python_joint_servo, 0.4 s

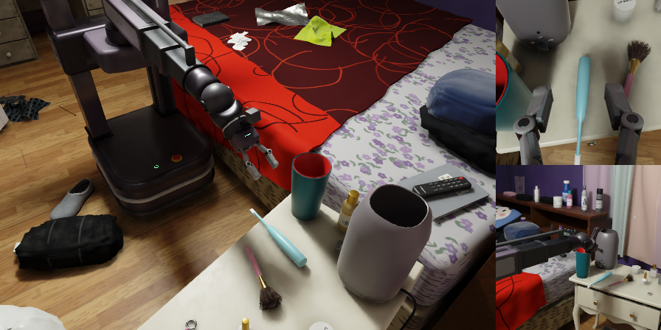R joints 2 112 112 14 -33 164, 918 -7 208, 84 10 -53, 11 -99 -1, 42. Torso joints 393. Camera 1380 -371 761, -61 42 -68, 56 83 0
arm.servo_j([0.038, 0.112, 0.112, 0.244, -0.576, 2.861])
arm.gripper.move(0.042)
torso.move(0.393)

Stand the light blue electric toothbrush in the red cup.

arm.servo_j([0.037, 0.113, 0.113, 0.232, -0.596, 2.870])
torso.move(0.345)
